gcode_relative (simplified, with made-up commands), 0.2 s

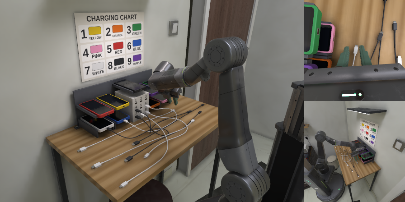R 80 -542 907, -39 -31 -87, -62 78 0, 25. Camera 550 414 1384, -31 -86 -41, -94 34 2

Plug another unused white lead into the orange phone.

G91 G1 X0.2 Y1.1 Z-23.4
